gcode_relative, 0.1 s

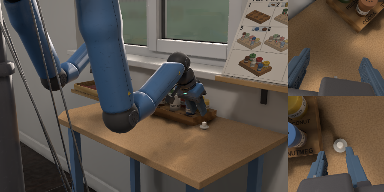R 568 -148 78, 52 0 -85, 0 -100 0, 34. L 580 279 121, 36 -50 -79, -82 -58 0, 88. Base. Camera -406 -889 447, 66 70 -25, 73 -69 -1

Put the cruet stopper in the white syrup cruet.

T1 G91 G1 X1.4 Y-0.5 Z-0.4
